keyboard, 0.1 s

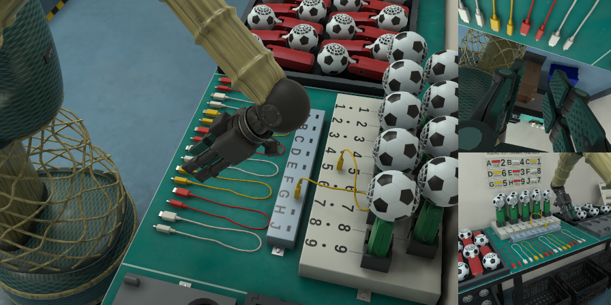R -89 726 665, -64 74 19, -27 0 -96, 32. Camera 889, -4 73 69, 100 5 0

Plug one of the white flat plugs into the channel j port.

> a13 f10 s4 i1 j4
